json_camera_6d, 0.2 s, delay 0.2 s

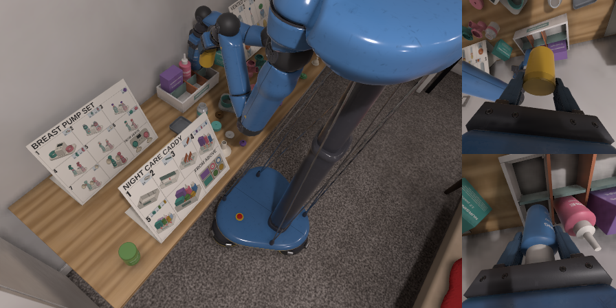R -176 -500 1482, -26 42 87, -58 65 -49, 60. L -85 -403 1146, -33 -1 94, -90 29 -32, 57. Base. Camera 1131, 10 -54 -83
{"right": {"position": [-0.176, -0.500, 1.482], "rotation": [0.769, 0.634, -0.076, -0.582, 0.647, -0.493], "gripper": 0.060}, "left": {"position": [-0.085, -0.403, 1.146], "rotation": [0.266, 0.958, 0.105, -0.904, 0.286, -0.318], "gripper": 0.057}, "base": [0.000, 0.000, 0.000]}

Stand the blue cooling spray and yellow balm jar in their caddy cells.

{"right": {"position": [-0.180, -0.473, 1.524], "rotation": [0.769, 0.635, -0.075, -0.582, 0.647, -0.493], "gripper": 0.054}, "left": {"position": [-0.085, -0.403, 1.146], "rotation": [0.265, 0.958, 0.106, -0.904, 0.285, -0.318], "gripper": 0.051}, "base": [0.000, 0.000, 0.000]}
